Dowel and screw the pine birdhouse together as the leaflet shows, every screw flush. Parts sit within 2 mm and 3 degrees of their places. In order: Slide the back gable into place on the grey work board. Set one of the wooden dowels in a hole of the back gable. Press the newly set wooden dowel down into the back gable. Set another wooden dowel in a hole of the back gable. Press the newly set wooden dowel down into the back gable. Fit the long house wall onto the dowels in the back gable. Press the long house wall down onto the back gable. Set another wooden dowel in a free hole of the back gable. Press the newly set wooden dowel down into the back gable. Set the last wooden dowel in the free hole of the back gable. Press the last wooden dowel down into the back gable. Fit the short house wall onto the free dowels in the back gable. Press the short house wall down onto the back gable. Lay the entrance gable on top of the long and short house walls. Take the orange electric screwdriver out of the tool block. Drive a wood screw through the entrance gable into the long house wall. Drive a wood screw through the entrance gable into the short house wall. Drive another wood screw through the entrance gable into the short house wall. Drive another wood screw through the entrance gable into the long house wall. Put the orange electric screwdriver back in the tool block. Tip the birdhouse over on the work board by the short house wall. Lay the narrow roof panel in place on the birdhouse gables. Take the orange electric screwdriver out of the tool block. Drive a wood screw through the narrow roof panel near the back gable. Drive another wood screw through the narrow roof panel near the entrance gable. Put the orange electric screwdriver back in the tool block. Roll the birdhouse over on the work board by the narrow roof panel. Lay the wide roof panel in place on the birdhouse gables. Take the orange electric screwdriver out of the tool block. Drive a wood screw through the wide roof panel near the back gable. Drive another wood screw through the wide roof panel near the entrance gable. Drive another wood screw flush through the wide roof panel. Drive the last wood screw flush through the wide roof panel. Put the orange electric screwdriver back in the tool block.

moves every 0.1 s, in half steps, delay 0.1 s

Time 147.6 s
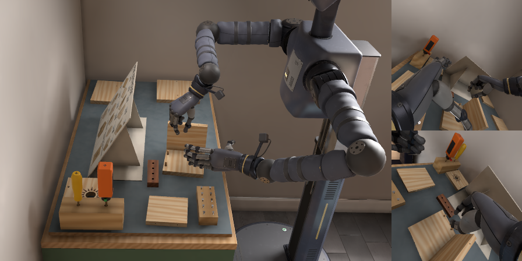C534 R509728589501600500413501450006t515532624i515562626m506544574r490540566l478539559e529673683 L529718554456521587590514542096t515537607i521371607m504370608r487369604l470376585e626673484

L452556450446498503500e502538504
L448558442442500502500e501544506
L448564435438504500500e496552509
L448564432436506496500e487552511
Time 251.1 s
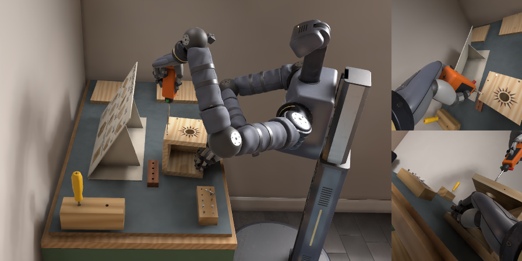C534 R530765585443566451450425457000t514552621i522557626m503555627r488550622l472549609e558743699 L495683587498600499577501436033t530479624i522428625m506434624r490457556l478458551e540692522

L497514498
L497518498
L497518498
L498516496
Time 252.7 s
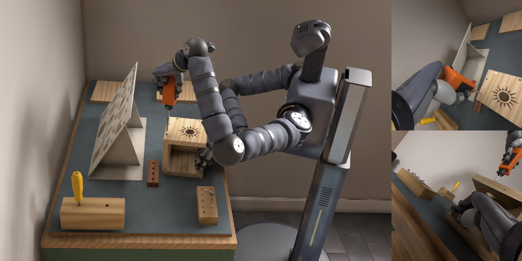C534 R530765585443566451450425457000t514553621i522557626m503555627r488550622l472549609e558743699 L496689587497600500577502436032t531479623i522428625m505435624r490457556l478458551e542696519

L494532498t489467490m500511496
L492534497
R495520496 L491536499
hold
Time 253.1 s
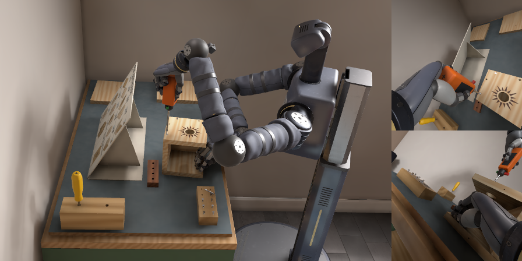C534 R530765585442566451450425457000t514553621i522557626m503555627r488551622l472549609e559743699 L496690587496600500577503436033t529479624i522428625m505434624r490457556l478458551e542696518

L490536497
L489536495
L489536495
hold
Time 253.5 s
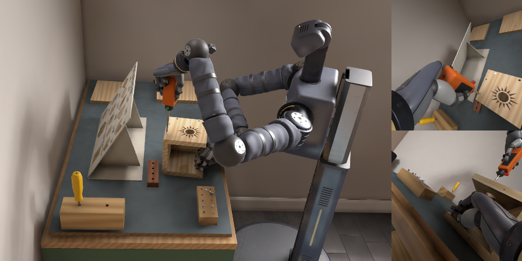C534 R531765585442566451450425457000t514553621i522557626m503556627r488551622l472549609e559743699 L496690587496600500577503437033t529479624i522428625m505434624r490457556l478458551e542696518

L490538497
hold
L489536495
L489538495
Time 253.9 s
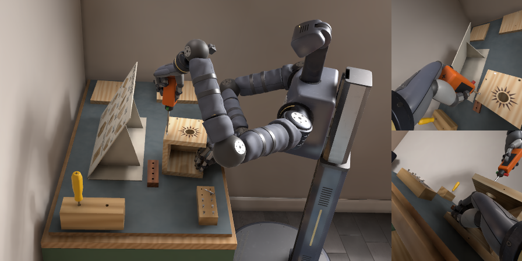C534 R531765585442566451450425457000t514553621i522557626m503555627r488551622l472549609e559743699 L496690587496600500577503437033t529479624i522428625m505434624r490457556l478458551e542697518

hold
hold
hold
L489538495
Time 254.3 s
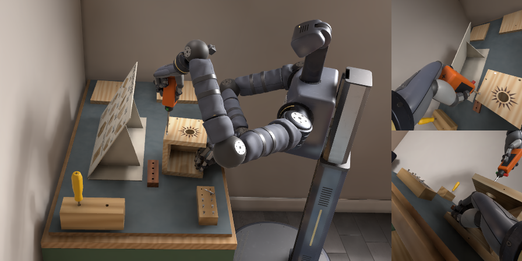C534 R531765585442566451450425457000t514553621i522557626m503555627r488551622l472549609e559743699 L496691587496600500577503437033t529479624i522428625m505434624r490457556l478458551e542697518

hold
hold
L490536497
L490538497
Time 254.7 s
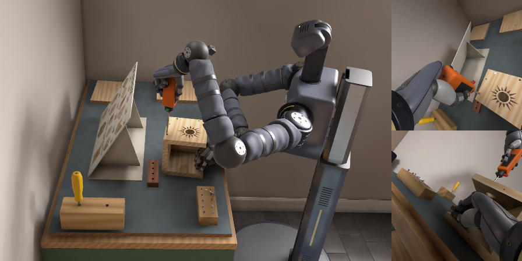C534 R531765585442566451450425457000t514553621i522557626m503555627r488551622l472549609e559743699 L496691587497600500577503437033t529479624i522428625m505434624r490457556l478458551e543697518

hold
hold
L491538496
L491538496
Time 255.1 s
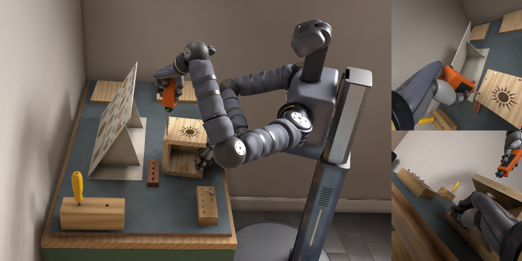C534 R531765585442566451450425457000t514553621i522557626m503555627r488551622l472549609e559743699 L496692587497600500578503437033t529479624i522428625m505434624r490457556l478458551e543697518

hold
L490538497
hold
hold
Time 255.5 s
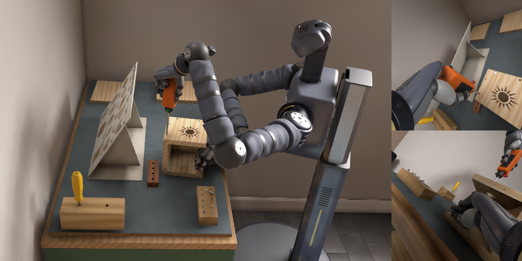C534 R531765585442566451450425457000t514553621i522557626m503555627r488551622l472549609e559743699 L496692587496600500578503437033t529479624i522428625m505434624r490457556l478458551e543697518

L491538496
hold
L490538497
L490538497
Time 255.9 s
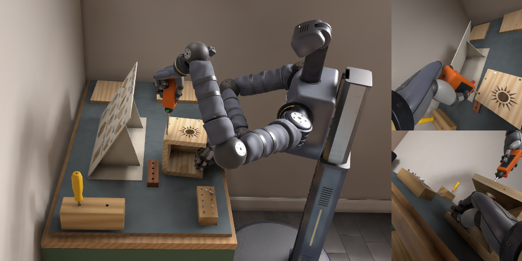C534 R531765585442566451450425457000t514553621i522557626m503555627r488551622l472549609e559743699 L496692587496600500578503437033t529479624i521427625m505434624r490457556l478458551e543698517

hold
L490538497
L490540497
hold
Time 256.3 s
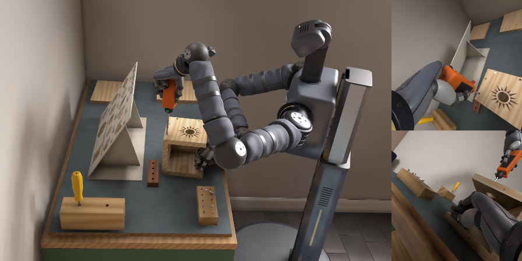C534 R531765585442566451450425457000t514553621i522557626m503555627r488551622l472549609e559743699 L496693587496600500578503437033t530479623i521428625m505434624r490457556l478458551e543698517

hold
hold
L489538495
hold
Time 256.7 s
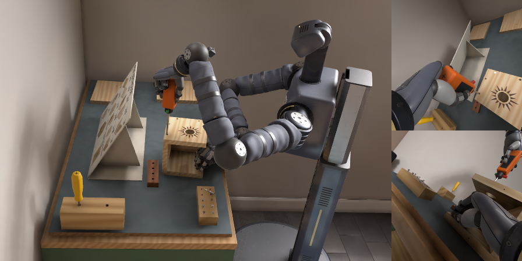C534 R531765585442566451450425457000t514553621i522557626m503555627r488551622l472549609e558743699 L496693587496600500578503437033t530479623i521427625m505434624r490457556l478458551e543698517

L490538497
L490540497
hold
hold
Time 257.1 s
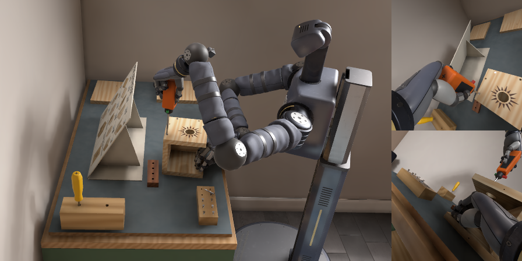C534 R531765585442566451450425457000t514553621i522557626m503555627r488551622l472549609e558743699 L496693587496600500578503437033t530479623i521427625m505434624r490457556l478458551e543698517

hold
L491540496
hold
hold
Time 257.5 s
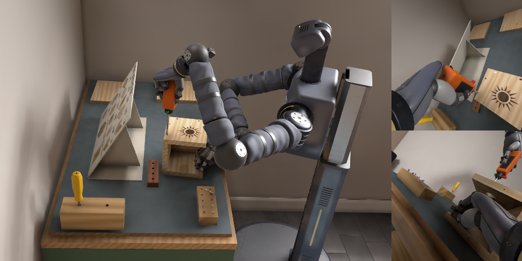C534 R531765585442566451450425457000t514553621i522557626m503555627r488551622l472549609e558743699 L496694587496600500578503437032t530479623i521427625m505434624r490457556l478458551e543698517

L490538497
L490538497
hold
L490540497
